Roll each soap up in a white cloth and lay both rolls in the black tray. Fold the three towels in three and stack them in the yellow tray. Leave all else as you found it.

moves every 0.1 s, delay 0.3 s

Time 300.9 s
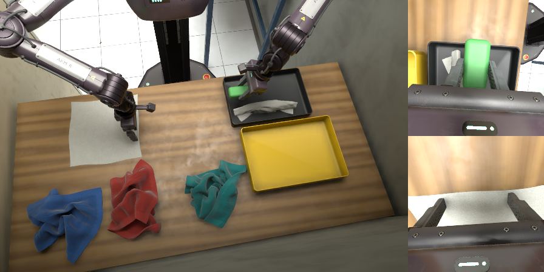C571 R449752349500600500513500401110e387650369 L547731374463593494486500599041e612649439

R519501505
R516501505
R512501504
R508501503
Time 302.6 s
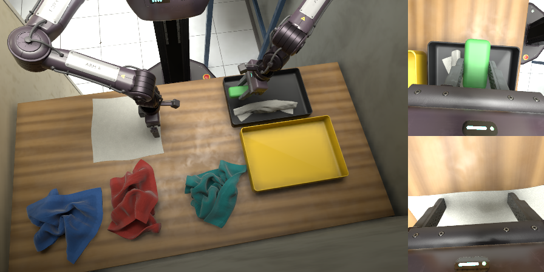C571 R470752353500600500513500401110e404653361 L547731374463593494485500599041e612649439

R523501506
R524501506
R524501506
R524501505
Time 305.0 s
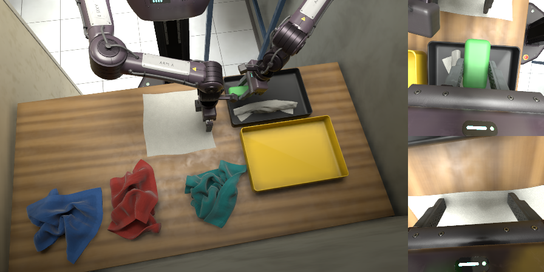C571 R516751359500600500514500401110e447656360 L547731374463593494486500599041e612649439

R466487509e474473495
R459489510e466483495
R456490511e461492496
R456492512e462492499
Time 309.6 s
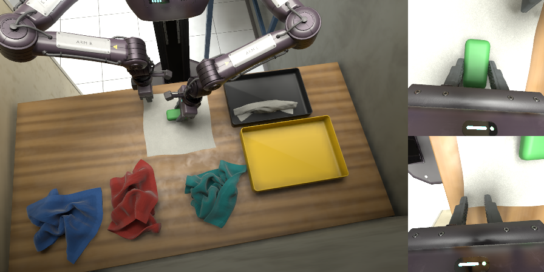C571 R460746377500600500515500401029e396644364 L488748358463593494486500599041e579657387

hold
hold
hold
hold
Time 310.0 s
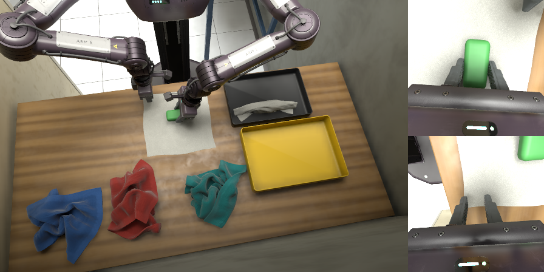C571 R460746377500600500515500401029e396644364 L488749358463593494486500599041e579658387

R501500502
hold
R501499501
R501499501
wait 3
L500500501
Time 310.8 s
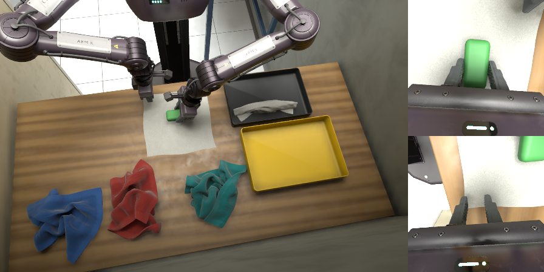C571 R461746377500600500515500401029e397644364 L488749358463593494486500599041e579658387

L500501501
L501502501
L501503501
L501503501
L500499501
hold
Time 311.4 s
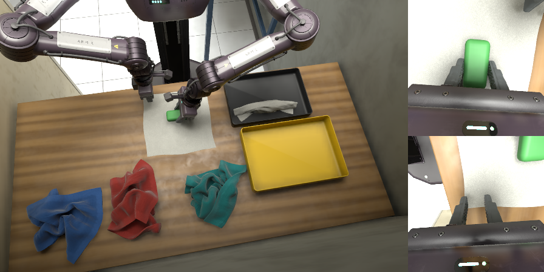C571 R461746377500600500515500401029e397644364 L488750358462593494486500599041e579659387

hold
hold
hold
hold
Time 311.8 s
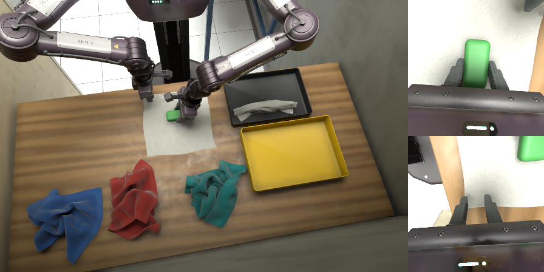C571 R461747377500600500515500401029e397644364 L488750358463593494486500599041e579659387

L500500501500500500521
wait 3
L500499501
hold
hold
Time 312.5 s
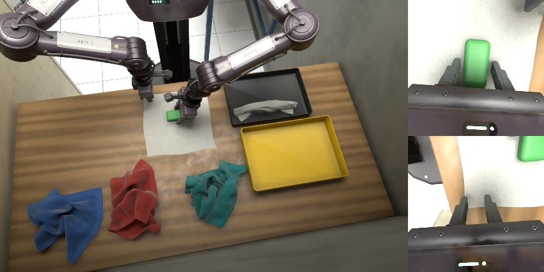C571 R461746377500600500515500401029e397644364 L488750358463593494486500599062e579659387

hold
L501497501
L503494502
L504490502
L505487502
L506485502
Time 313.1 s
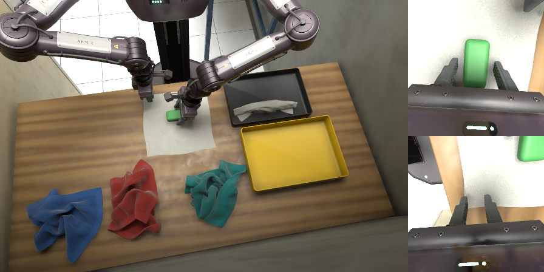C571 R461746377500600500515500401029e397644364 L488749358463593494486500599062e579659387

L506486502
L505489502
L503493501
L501496501
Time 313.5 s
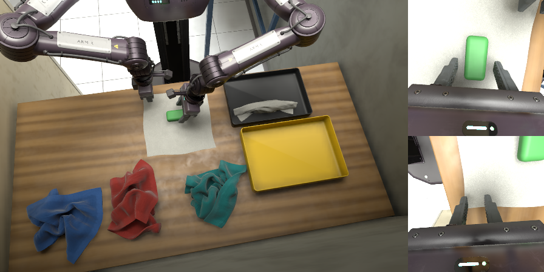C571 R461746377500600500515500401029e397644364 L491744359463593494485500599062e582656389

hold
hold
L502500504500500499495
L506499509501500497500
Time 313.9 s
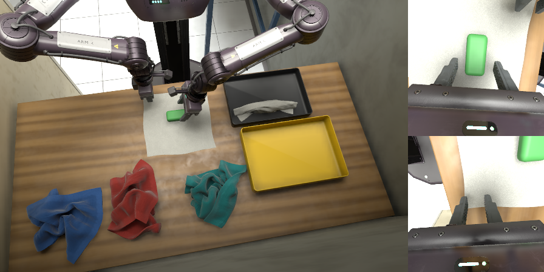C571 R461746377500600500515500401029e397644364 L492741359463593494485500599062e583654390

L510499515501500494500
L514499521501500492495
L518499527502499490500
L521500530502499488495e497490498
L520503530502500487500e492490494
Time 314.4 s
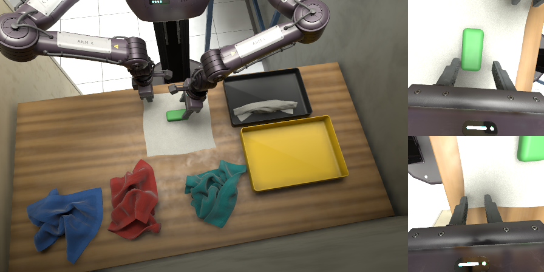C571 R461746377500600500515500401029e397644364 L495741363469595495486500599054e584652390

L518506530503500488495e490495493
L515509526502500489500
L513510522502500490495
L509508516501500493500
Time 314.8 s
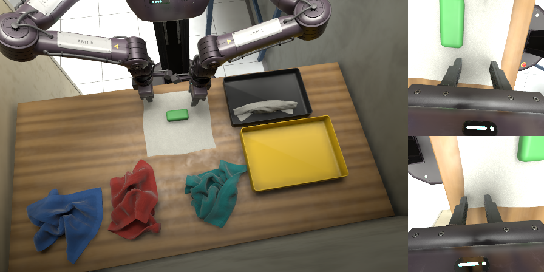C571 R461746377500600500515500401029e397644364 L503742374484599497485500599049e583649389

L505506510501500496495
L502502506501500498500
L500500503500500499495
hold
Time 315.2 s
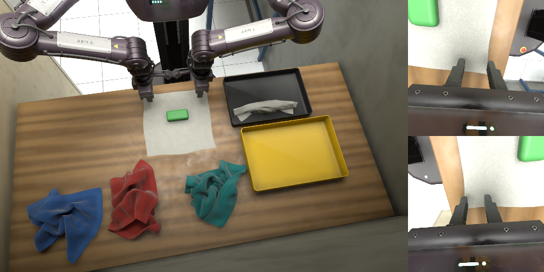C571 R461746377500600500515500401029e397644364 L509746384498600499485500599039e578650386

hold
R500501502 L501501500
R500503503 L501504500
R500506503 L501506501
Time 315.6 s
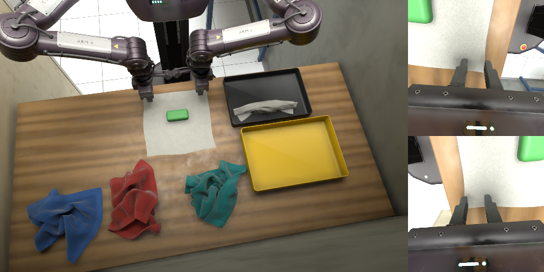C571 R461746377500600500515500401029e397644364 L510746385500600500485500599029e577650386

R499508503 L500508501500501500500
R499508503 L500509500
R500507502 L500508500
R500505502 L501505501
